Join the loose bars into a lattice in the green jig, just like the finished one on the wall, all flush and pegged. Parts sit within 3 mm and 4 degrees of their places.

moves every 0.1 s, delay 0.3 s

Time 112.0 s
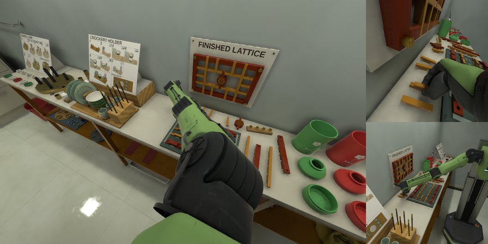C548 R512655419512596527591500458007t515535624i524556626m507557625r490541558e501590348 E435548

hold
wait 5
R499489501499500499500
R499478501499500498500
R500471501499501497500
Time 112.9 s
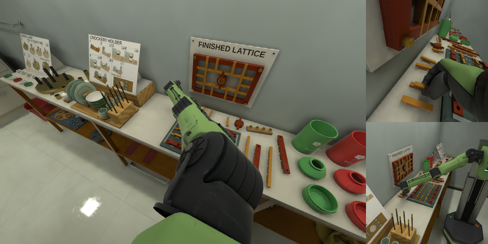C548 R512655419512596527591500458007t515535624i524556626m507557625r490537562e501590348 E435548

R498472499499500497500
R489482499498494499500
R478494499498487500500
R466502497498479500500
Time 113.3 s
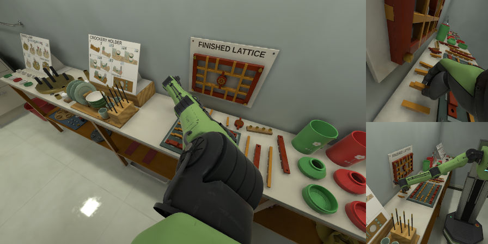C548 R512646419515595525590497457007t515535624i524556626m507557625r490537562e503589348 E435548

R458503494498473500500
R456503490498470500500
R457501489498470501500
R458500488499471501500
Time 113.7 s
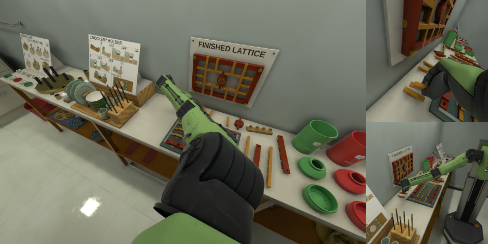C548 R501643418510596526598495479006t515535624i524556626m507557625r490537562e505593346 E435548

R458499487500470502500
R458499484500470502500
R459498483500470501500
R459498481501470501500
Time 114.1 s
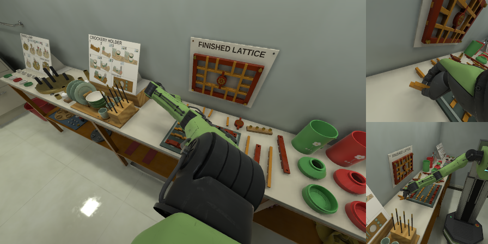C548 R483643413498597526597496523006t515535624i524556626m507557625r490537562e509602341 E435548

R459498480501471502500
R459497478501471501500
R461497478502472501500
R469498482502477501500
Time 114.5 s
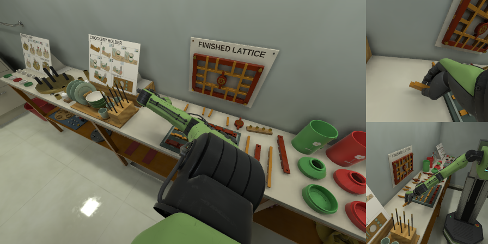C548 R466643405486596523578497562006t515535624i524556626m507557625r490537562e513608337 E435548

R478498487502484501500
R488499493501492501500
R495500497
hold
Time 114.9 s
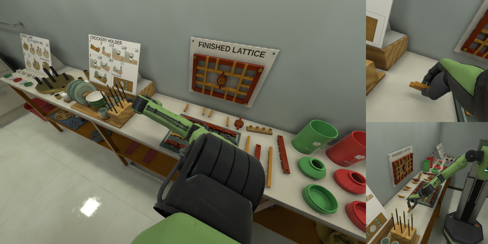C548 R451641397478596519551495586006t515535624i524556626m507557625r490537562e514612333 E435548

hold
hold
B495500500
B488500500
B478500500
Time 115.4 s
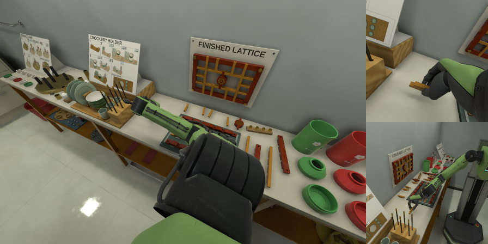C548 R449641396476595518548495588006t515535624i524556626m507557625r490537562e514613332 E435548

B469500500
B460500500
B453500500
B447500499
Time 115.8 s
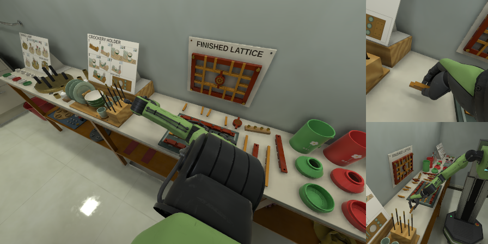C548 R450641396476596518548495588006t515535624i524556626m507557625r490537562e515613332 E435548

B441500500
B436500500
B431500500
B429500500
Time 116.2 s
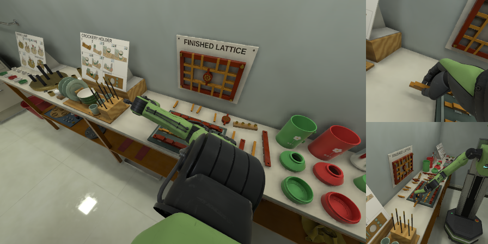C548 R450641396476595518548495588006t515535624i524556626m507557625r490537562e515613332 E435548

B428500500
B428500500
B429500500
B432500500
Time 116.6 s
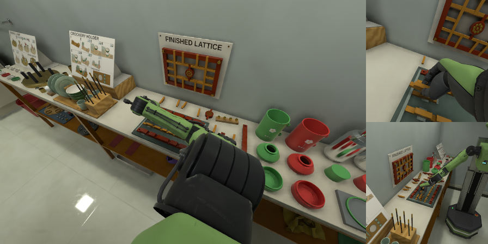C548 R449641396476595518548495588006t515535624i524556626m507557625r490537562e514613332 E435548

B435500500
B439500500
B445500500
B452500500
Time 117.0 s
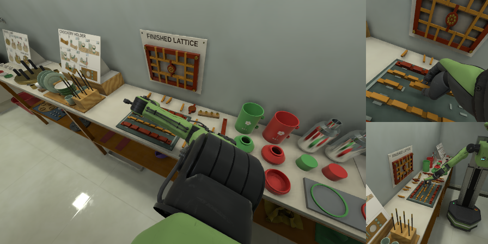C548 R449641396476595518548495588006t515535624i524556626m507557625r490537562e514613332 E435548

B460500500
B468500501
B476500501
B485500500
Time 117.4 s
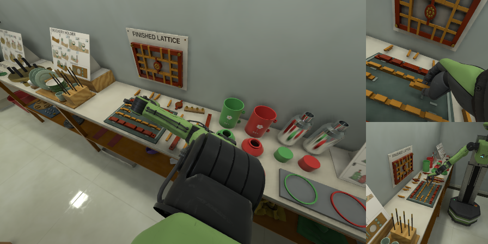C548 R449641396476595518548495588006t515535624i524556626m507557625r490537562e514613332 E435548

hold
hold
hold
hold
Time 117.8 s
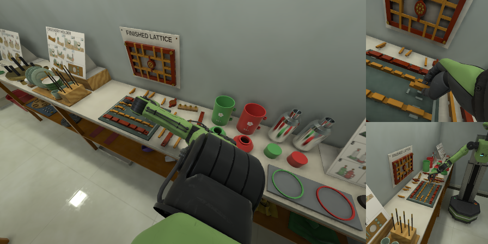C548 R449641396476595518548495588006t515535624i524556626m507557625r490537562e514613332 E435548

hold
R501506499500499500500
R500514499499499500500
R500518499498499500500
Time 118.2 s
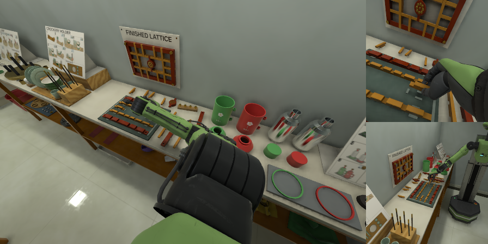C548 R449641396476595518548495588006t515535624i524556626m507557625r490537562e514613332 E435548

R500515500
R501511500499500501500
R500508499
hold
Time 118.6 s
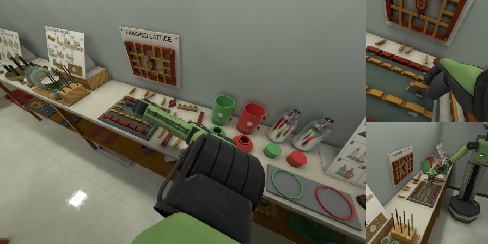C548 R449646396476596517547496588006t515535624i524556626m507557625r490537562e515614331 E435548

R500501500
hold
hold
hold
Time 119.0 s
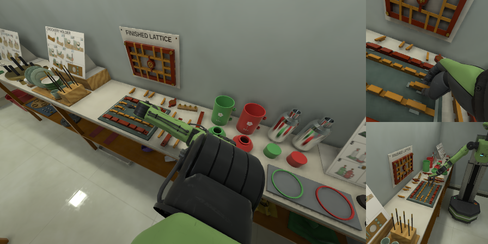C548 R450649395475596516547498588006t515535624i524556626m507557625r490537562e515615330 E435548

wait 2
R500502500
R500505500
R500507499499500500500
R500505500
R500503500
hold
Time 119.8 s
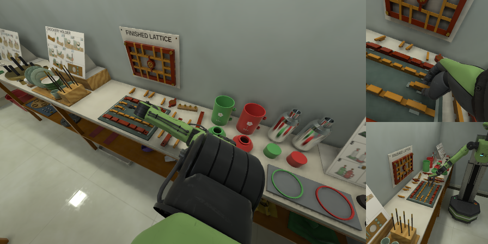C548 R450650396475596516546498589006t515535624i524556626m507557625r490537562e515615330 E435548

hold
hold
hold
Rt501510497i499495498m500495498r500499501
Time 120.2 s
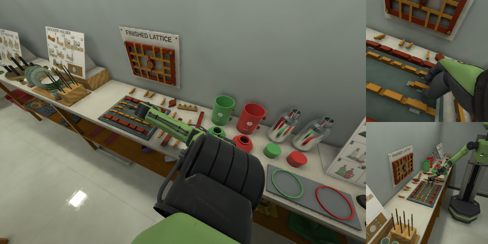C548 R450652396475596515547498588006t515535624i524556626m507557625r490537562e515615329 E435548

Rt500499500i500499500m500499500r500500501
Rt500499500i500501500m500502500r500501500
Rt500498500i500503500m500503500r500501499
Rt500497500i500504500m500504500
Rt500493500i500509500m500509501r500500501
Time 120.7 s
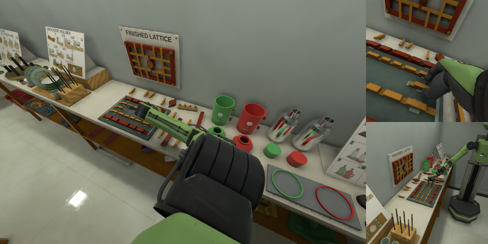C548 R450652396475596515547498588008t515534624i524557626m507557625r490536563e515615329 E435548

Rt500489500i500513500m500516500r500501502
Rt500492500m499516500r500502503
Ri500505500m499510500
Rm499502500r500502502
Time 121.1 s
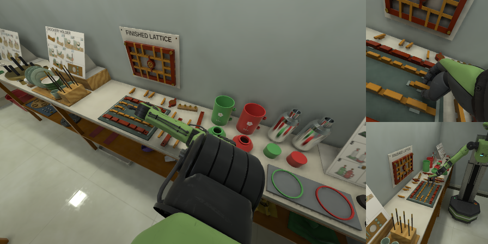C548 R450652396475596515547498588017t515530625i524562626m507561625r490537562e515615329 E435548

Rm500499501
Rm500498501
Rm500498500
Rm500498500
